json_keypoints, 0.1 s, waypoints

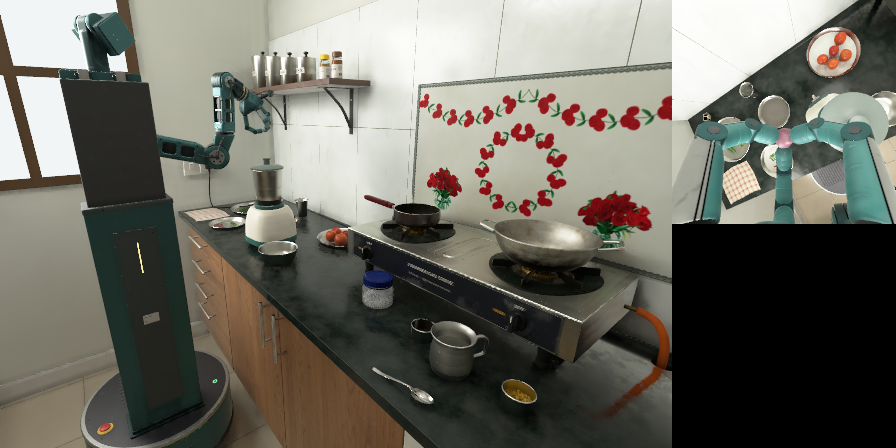R 13 -533 440, -4 -47 -88, -47 79 -40, 16, tips 0 -16 136, 14 8 136, -14 8 137. Base. Camera -1333 97 503, 77 -56 -30, -59 -81 0
{"arm": {"points": [16.9, -476.4, 545.8, 20.8, -546.8, 447.1, 4.3, -518.8, 432.9], "thumb": [0.0, -15.6, 136.1], "index": [14.4, 8.3, 135.8], "middle": [-13.8, 8.0, 136.7]}, "base": [0.0, 0.0, 0.000]}

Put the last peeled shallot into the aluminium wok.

{"arm": {"points": [15.1, -478.2, 546.7, 15.4, -541.6, 444.3, 5.6, -525.1, 436.2], "thumb": [0.0, -10.4, 132.3], "index": [6.4, 1.3, 129.3], "middle": [-6.8, 5.0, 132.1]}, "base": [-93.0, -0.1, 0.002]}
